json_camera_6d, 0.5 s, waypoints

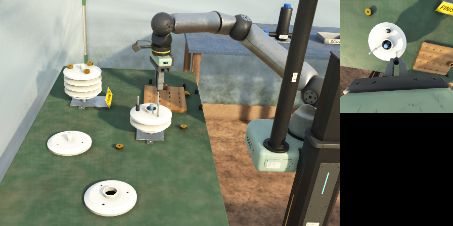R -39 -100 1442, -7 88 47, -31 -46 83, 12. Base. Camera 774, 6 -88 -47
{"arm": {"position": [-0.039, -0.100, 1.442], "rotation": [-0.949, 0.091, -0.303, -0.310, -0.465, 0.830], "gripper": 0.012}, "base": [0.000, 0.000, 0.000]}

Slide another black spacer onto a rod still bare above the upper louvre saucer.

{"arm": {"position": [-0.040, -0.095, 1.445], "rotation": [-0.948, 0.092, -0.305, -0.312, -0.464, 0.829], "gripper": 0.000}, "base": [0.000, 0.000, 0.000]}
